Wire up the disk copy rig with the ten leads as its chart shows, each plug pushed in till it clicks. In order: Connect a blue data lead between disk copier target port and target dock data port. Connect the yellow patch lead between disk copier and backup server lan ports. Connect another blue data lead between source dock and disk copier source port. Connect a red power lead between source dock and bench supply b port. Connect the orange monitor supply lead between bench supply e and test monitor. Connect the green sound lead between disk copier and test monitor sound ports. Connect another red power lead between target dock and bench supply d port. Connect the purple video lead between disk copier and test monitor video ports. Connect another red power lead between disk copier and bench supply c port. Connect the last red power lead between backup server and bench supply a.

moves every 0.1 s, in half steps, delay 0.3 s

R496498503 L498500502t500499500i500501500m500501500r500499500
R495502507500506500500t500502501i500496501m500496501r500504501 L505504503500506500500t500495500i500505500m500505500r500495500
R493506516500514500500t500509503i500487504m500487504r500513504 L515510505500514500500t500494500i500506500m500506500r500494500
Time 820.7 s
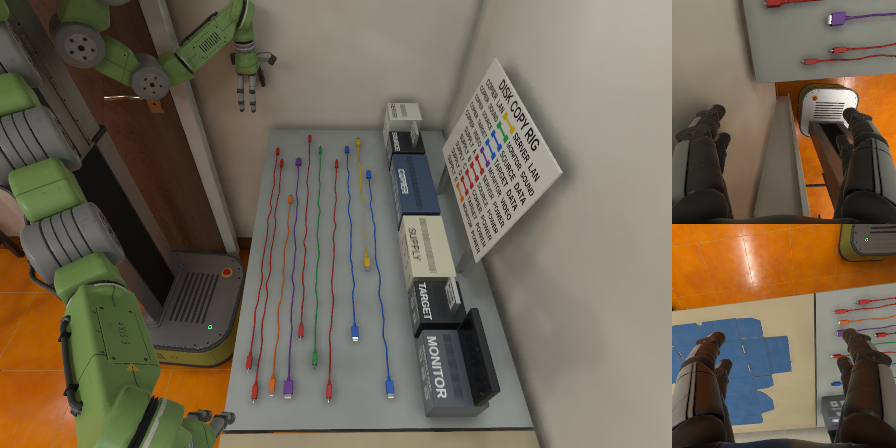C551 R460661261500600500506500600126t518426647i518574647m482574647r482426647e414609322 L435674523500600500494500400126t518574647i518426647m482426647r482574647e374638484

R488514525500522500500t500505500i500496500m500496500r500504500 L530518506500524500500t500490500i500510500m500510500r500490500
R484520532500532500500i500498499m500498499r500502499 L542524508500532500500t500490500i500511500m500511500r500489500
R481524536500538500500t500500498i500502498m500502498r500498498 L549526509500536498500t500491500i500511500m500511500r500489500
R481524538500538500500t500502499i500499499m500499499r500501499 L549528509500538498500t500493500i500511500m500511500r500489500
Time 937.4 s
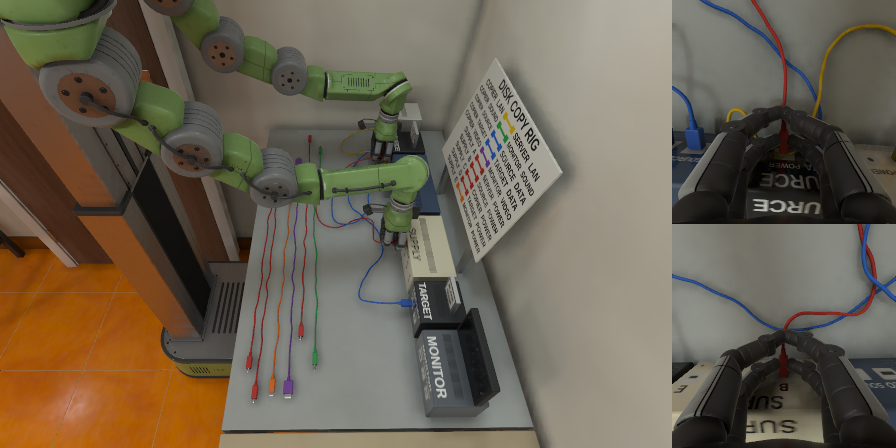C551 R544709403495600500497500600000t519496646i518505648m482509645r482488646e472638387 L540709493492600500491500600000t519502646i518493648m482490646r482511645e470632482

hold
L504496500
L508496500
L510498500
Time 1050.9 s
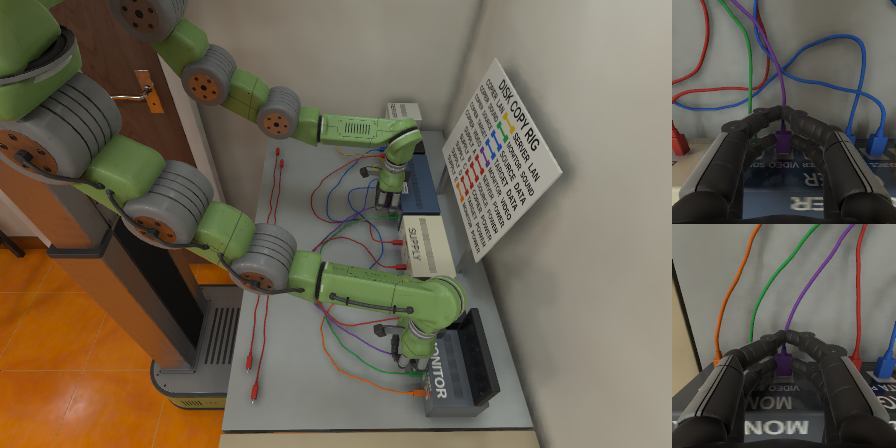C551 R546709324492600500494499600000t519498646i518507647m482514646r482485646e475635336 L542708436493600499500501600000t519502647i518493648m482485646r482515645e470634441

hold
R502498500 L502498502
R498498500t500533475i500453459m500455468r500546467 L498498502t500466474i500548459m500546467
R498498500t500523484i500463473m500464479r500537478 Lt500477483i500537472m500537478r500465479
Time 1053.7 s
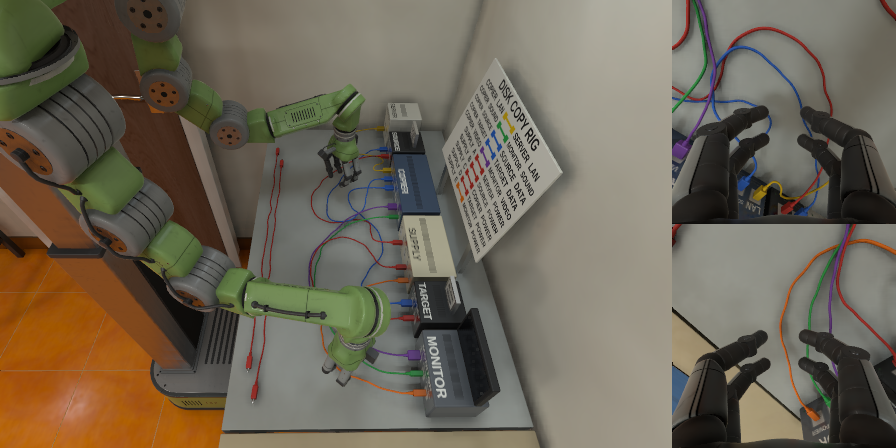C551 R512702316496600503563500578034t519475647i518525647m482525647r482475647e442654337 L507701459497600497432500574034t519525646i518475646m482475647r482525646e434650448

R440502488500538500500 L439502532502462502500
R442502488500538502500 L441502532502462502500
R442502490498538502500 L441502534500462500500
R444502488498538500500 L443502534500460500500
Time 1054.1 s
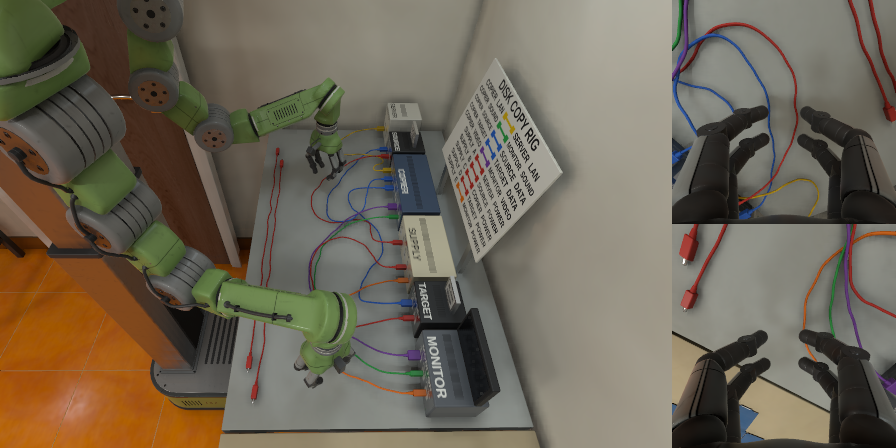C551 R500702314498600504582500557034t519475647i518525647m482525647r482475647e431657339 L495702466498600496414500551034t519525646i518475646m482475647r482525646e423652447

R446504488498538500500 L447504534502462500500
R460508487500538500500 L459508539502462500500
R476512485500534500500 L473514541502464502500
R488514488500528502500 L489514538502472502500
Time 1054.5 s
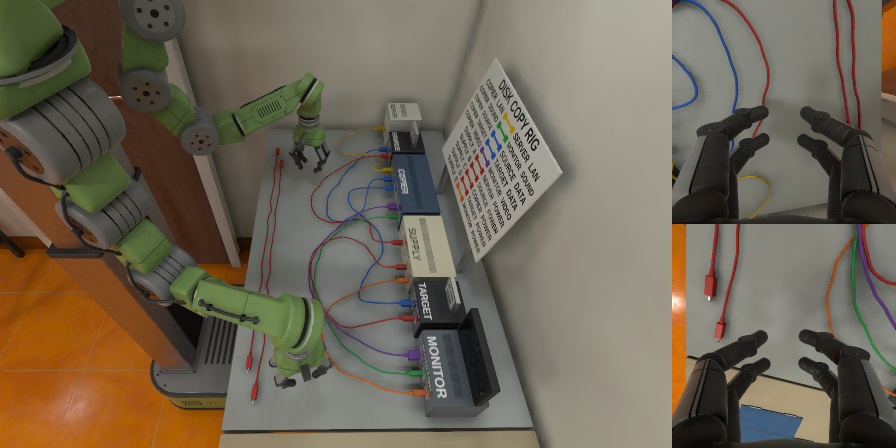C551 R488702312499600504595500532034t519475647i518525647m482525647r482475647e422659342 L483702473500600496403501525034t519525646i518475646m482475647r482525646e414653444

R496512492500520502500 L495510526502482500500
R500506494 L500506514500490500500
hold
hold
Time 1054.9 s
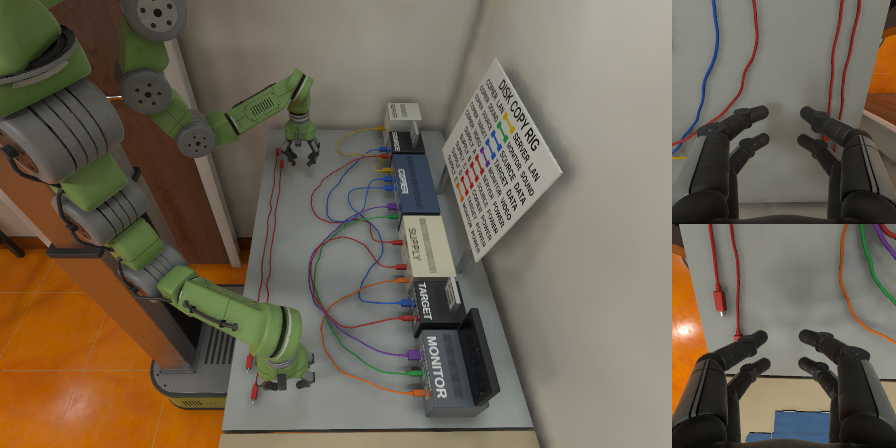C551 R482705309500600504600500506034t519475647i518525647m482525647r482475647e418660344 L477705481500600497400500498034t519525646i518475646m482475647r482525646e412654444

L496498500
hold
hold
L498498498
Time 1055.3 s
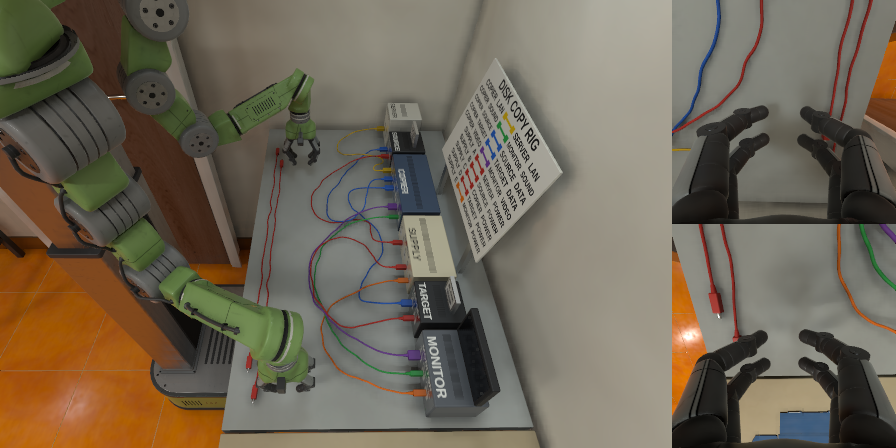C551 R482706308499600504600500503034t519475647i518525647m482525647r482475647e418660344 L477705483500600497400500495034t519525646i518475646m482475647r482525646e413654444

hold
hold
hold
B495501500
